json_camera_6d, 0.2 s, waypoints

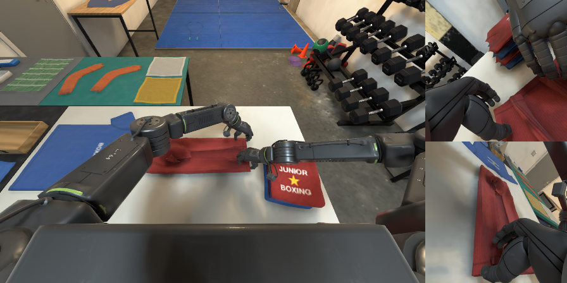R 147 103 627, 0 54 84, -87 -42 27, 41, tips 12 12 104, 18 66 105, 3 66 105, -11 67 102, -23 68 92. L 144 -12 702, 0 55 84, -100 0 0, 41, tips 13 -12 105, 18 -66 105, 3 -67 105, -11 -66 102, -23 -68 92. Base. Head 0 57. Camera 623, 0 -55 -84
{"right": {"position": [0.147, 0.103, 0.627], "rotation": [-0.501, 0.725, -0.472, -0.866, -0.421, 0.271], "gripper": 0.041, "thumb": [0.012, 0.012, 0.104], "index": [0.018, 0.066, 0.105], "middle": [0.003, 0.066, 0.105], "ring": [-0.011, 0.067, 0.102], "little": [-0.023, 0.068, 0.092]}, "left": {"position": [0.144, -0.012, 0.702], "rotation": [0.003, 0.836, -0.549, -1.000, 0.002, -0.002], "gripper": 0.041, "thumb": [0.013, -0.012, 0.105], "index": [0.018, -0.066, 0.105], "middle": [0.003, -0.067, 0.105], "ring": [-0.011, -0.066, 0.102], "little": [-0.023, -0.068, 0.092]}, "base": [0.000, 0.000, 0.000], "head": [-0.001, 0.990]}

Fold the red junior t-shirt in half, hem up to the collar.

{"right": {"position": [0.146, 0.104, 0.628], "rotation": [-0.500, 0.725, -0.473, -0.866, -0.420, 0.271], "gripper": 0.041, "thumb": [0.012, 0.012, 0.104], "index": [0.018, 0.066, 0.105], "middle": [0.003, 0.066, 0.105], "ring": [-0.011, 0.067, 0.102], "little": [-0.023, 0.069, 0.092]}, "left": {"position": [0.144, -0.011, 0.703], "rotation": [0.003, 0.836, -0.549, -1.000, 0.002, -0.002], "gripper": 0.041, "thumb": [0.013, -0.012, 0.105], "index": [0.018, -0.066, 0.105], "middle": [0.003, -0.066, 0.105], "ring": [-0.011, -0.067, 0.102], "little": [-0.023, -0.068, 0.092]}, "base": [0.000, 0.000, 0.000], "head": [-0.002, 0.990]}
